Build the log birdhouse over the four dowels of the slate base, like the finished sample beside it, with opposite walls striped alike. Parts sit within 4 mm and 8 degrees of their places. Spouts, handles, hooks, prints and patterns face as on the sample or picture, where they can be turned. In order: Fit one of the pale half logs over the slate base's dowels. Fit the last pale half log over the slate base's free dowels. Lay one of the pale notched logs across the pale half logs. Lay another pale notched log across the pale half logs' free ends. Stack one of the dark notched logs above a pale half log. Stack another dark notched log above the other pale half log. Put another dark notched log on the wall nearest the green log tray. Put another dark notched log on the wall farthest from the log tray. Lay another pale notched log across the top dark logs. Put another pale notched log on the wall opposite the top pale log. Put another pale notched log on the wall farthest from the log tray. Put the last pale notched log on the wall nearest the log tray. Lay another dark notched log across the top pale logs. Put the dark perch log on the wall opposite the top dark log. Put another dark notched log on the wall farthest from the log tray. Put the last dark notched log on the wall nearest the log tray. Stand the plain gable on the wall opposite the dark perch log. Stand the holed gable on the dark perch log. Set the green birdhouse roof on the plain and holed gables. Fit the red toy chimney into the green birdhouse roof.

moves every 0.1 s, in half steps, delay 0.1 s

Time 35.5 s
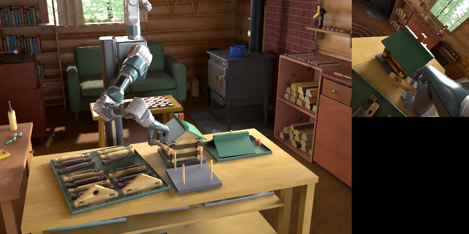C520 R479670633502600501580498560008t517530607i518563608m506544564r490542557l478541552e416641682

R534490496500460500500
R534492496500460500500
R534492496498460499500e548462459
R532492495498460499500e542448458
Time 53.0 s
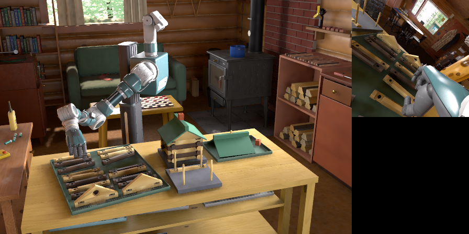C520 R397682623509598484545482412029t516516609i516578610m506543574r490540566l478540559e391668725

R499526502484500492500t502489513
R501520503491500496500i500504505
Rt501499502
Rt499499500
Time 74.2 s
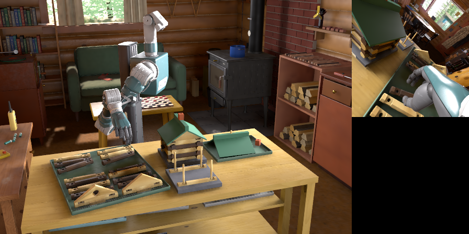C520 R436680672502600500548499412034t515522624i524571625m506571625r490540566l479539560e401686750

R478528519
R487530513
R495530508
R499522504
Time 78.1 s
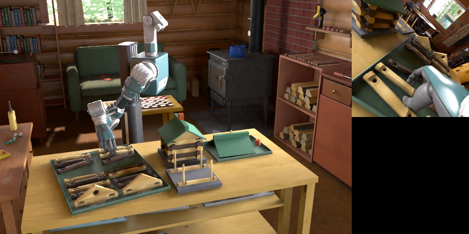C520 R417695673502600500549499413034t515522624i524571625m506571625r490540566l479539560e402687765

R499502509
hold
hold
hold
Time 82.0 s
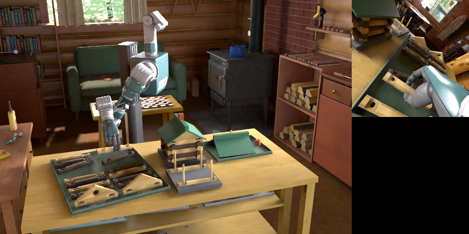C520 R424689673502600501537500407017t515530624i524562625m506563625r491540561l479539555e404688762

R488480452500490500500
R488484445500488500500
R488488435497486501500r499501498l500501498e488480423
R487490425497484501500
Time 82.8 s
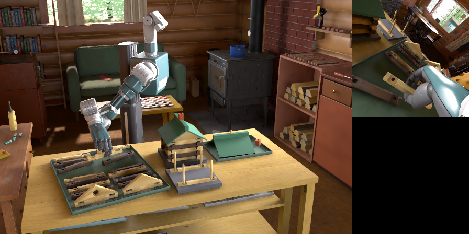C520 R417683642502600501557500418017t515530624i524562625m506562625r490541557l479540552e396678733

R501488410497474501500
R507488416497474501500
R512488422497474501500r500502499l500501500
R516488427499474502500
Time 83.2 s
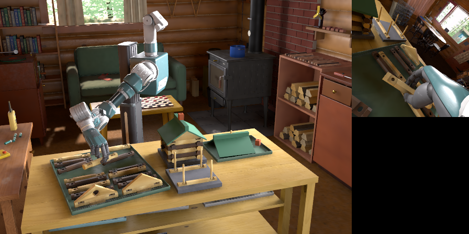C520 R417681623502600500572499431017t515530624i524562625m506562625r490542556l478541551e397667715

R524488434499474502500
R529488440497474501500
R535488446497474501500
R540488452500474500500
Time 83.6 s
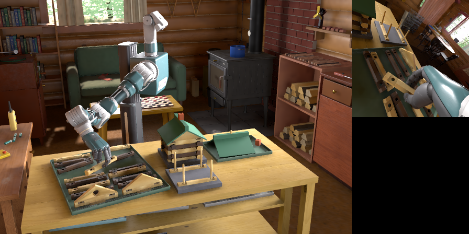C520 R422679608502600500584498446017t515530624i524562625m506562625r490543556l478542551e402656699

R547488461500474500500
R553488470498474499500
R559488479498472499500
R564488486500472500500
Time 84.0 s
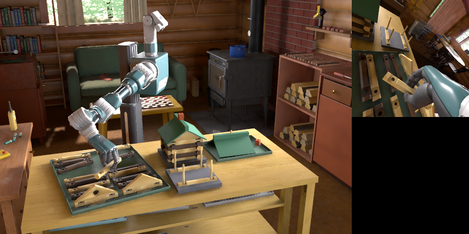C520 R431676599502600501593498463017t515530624i524562625m506562625r490543556l478542551e411645687

R562490497500476500500
R556490505500480500500
R550492511500482500500
R542492516500484500500
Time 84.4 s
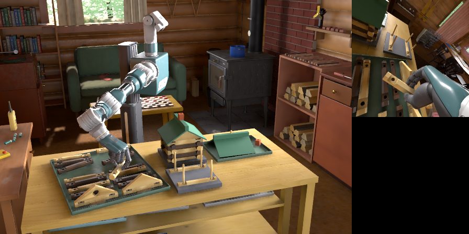C520 R443674596502600501598498480017t515530624i524562625m506562625r490543556l478542551e420636680

R536494521503486499500
R534494525503488499500
R532492523501490498500e540472483
R536496528501488498500e534484489
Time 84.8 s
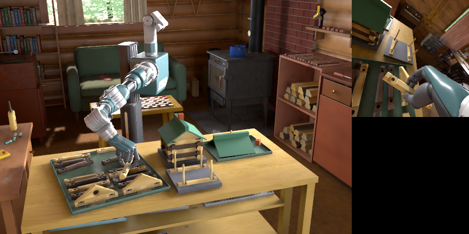C520 R451673595502600502599499489017t515530624i524562625m506562625r490543556l478542551e427628676

R546494532500486500500
R554496538500484500500
R562498540500484500500
R580494542500480500500
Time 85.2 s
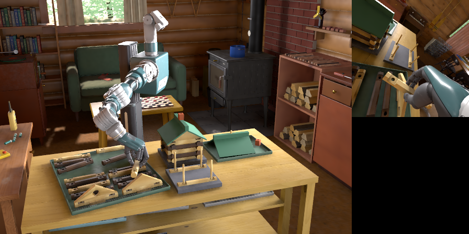C520 R461672596502600503600498500017t515530624i524562625m506562625r490543556l478542551e432626675

R595492548497478501500
R605490554496476499500
R602494556498476499500e538520496
R600492555499478497500e549516494
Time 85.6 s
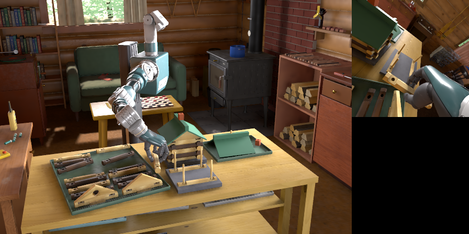C520 R481670602501600501599499516017t515530624i524562625m506562625r490543556l478542551e437630674

R590490549498482499500e554518497
R567494544498486499500
R543498533499492497500
R517498521499496497500
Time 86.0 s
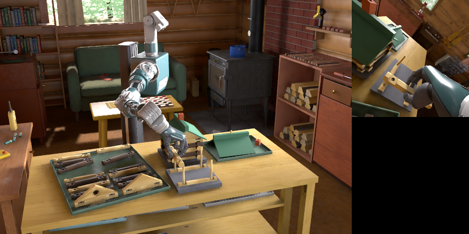C520 R499668609501600501596499529017t515530624i524562625m506562625r490543556l478542551e444633673

R503500514
hold
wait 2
R495502511499500502500
R497504512499500504500
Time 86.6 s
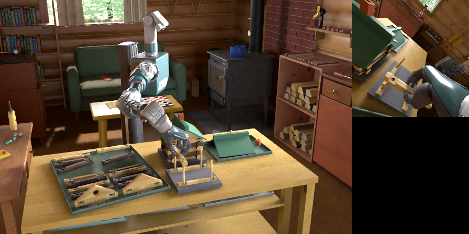C520 R501668610502600501595498530017t515530624i524562625m506562625r490543556l478542551e445633673

R497508512
R497510512499502502500
R495512511
R495512511t502517495m500493498
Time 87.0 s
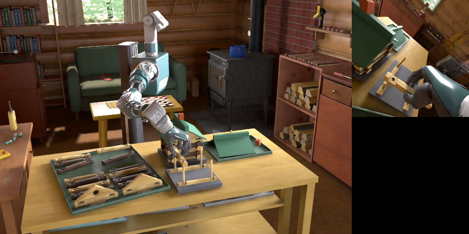C520 R501669610500600501596500530017t515530624i524562625m506562625r490543556l478542551e445634673

hold
hold
hold
R495516511
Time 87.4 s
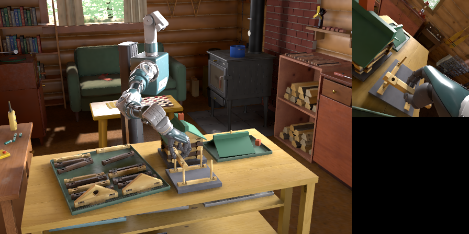C520 R501671610500600501596500529017t515530624i524562625m506563626r490543556l478542551e445634673

R493536510
R492556512
R492564512
R492566512
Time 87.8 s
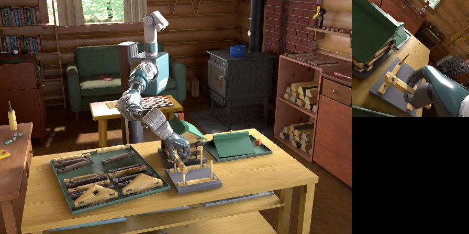C520 R501677610500600501596500529017t515530624i524562625m506563626r490543556l478542551e444637674

R492560512
R492546512
R492528512
R493516510
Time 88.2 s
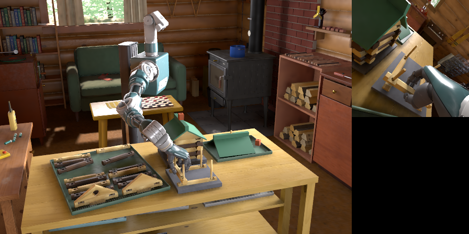C520 R501689610500600501596500529017t515531624i524562625m506563626r490543556l478542551e445641675

R493510510
hold
hold
R495500511t501512497i499493499m500494498
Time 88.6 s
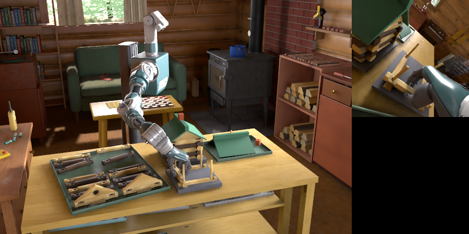C520 R501691610500600501596500529018t515530624i524563626m507563626r490543556l478542551e445642675

Rt500504499i500498499m500498499
Rt500499500i500501500m500501500
Rt500499500m500501500
Rt500498500i500502500m500502500
R495498511t500498500i500502500m500502500
Rt500497500i500503500m500503500
hold
Rr500499502l500499501
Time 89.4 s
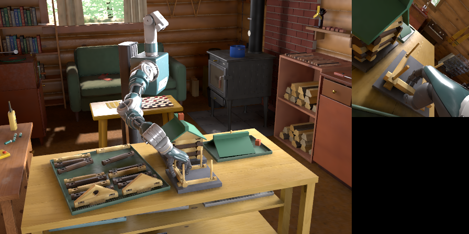C520 R501692610500600501596500529025t515527624i524567626m507567626r490543556l478542551e445642675

R496494509r500498506l501498505
R496486509m500500499r500498504l500498503
R495468511r500497504l501498506
R495448511r500498504
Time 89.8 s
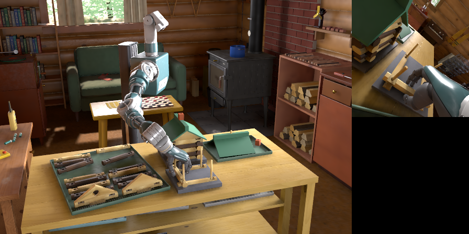C520 R501690610500600501596500529027t515526624i524568626m507568625r490541560l478540554e445642675

R494436513l501499504
R494432513500502500500
R492440516500504500500r500500502l500500502
R486450517500506500500
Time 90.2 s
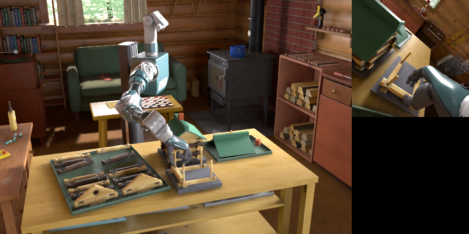C520 R501675611499600501596500528027t515526624i524568626m507568625r490539564l479539559e443637674

R481460521499506502500r500501501
R476464525499508502500r500501501
R476472530499510502500
R476480530500510500500e466502509
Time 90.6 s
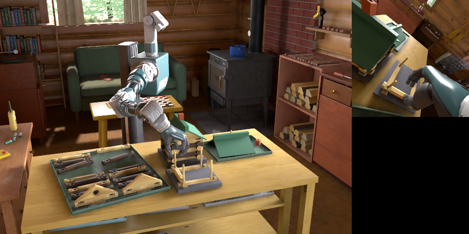C520 R498668613498600500597502524027t515526624i524568626m507568625r490540566l479539560e437633674

R477486532500510500500e476528511
R475492534500512500500e477540514
R473494535499514502500e476540515
R467498536499516502500e475544520
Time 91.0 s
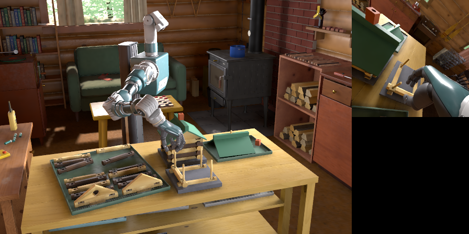C520 R493666617497600500599502515027t515526624i524568626m507568625r490540566l479539560e429637677

R459504540501520503500
R453510546501524503500
R444514554499528504500
R434518562501532506500
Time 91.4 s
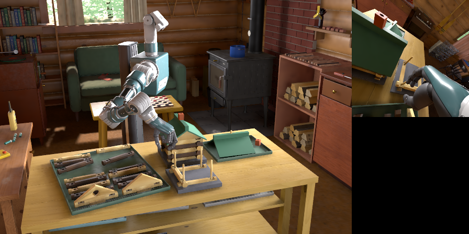C520 R484667625496600501600504499027t515526624i524568626m507568625r490540566l479539560e423650683

R426522566501536506500
R424524570501536506500e453560565
R424524570503536507500e438538570
R424524570503538507500e434526572
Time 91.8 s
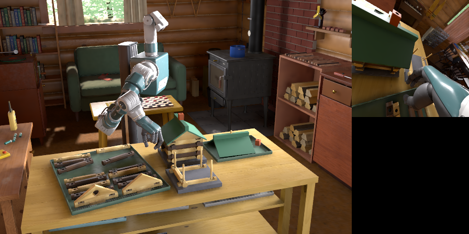C520 R468672639493600502596508474027t515526624i524568626m507568625r490540566l479539560e413665697

R425524568504538505500e438522577
R425526568504536505500e439516582
R425524568504536505500e437504586
R425524568504538505500e451508587
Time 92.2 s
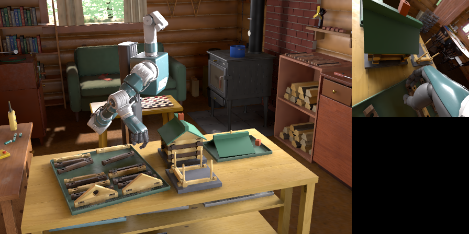C520 R450677655490599508583513446027t515526624i524568626m507568625r490540566l479539560e396671719

R425524568504538505500
R426526566506538506500
R426524566507536504500
R426524566505536503500
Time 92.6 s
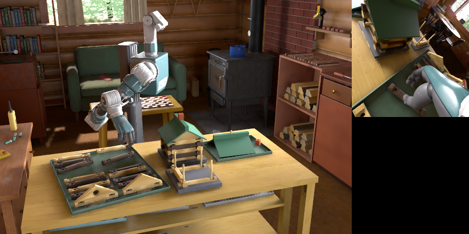C520 R436682667490599513567517428027t515526624i524568626m507568625r490540566l479539560e391674735

R426524566505536503500
R427524565505536503500
R438520555505532503500
R455514540505524503500
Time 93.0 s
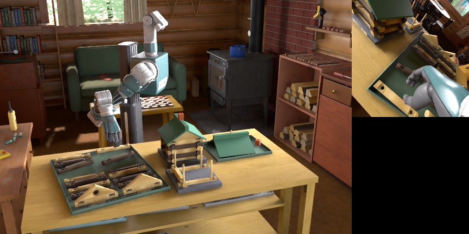C520 R421686681493598519546520414027t515526624i524568626m507568625r490540566l479539560e390677757

R474510526503514502500
R490506512502506501500
R497502505
hold
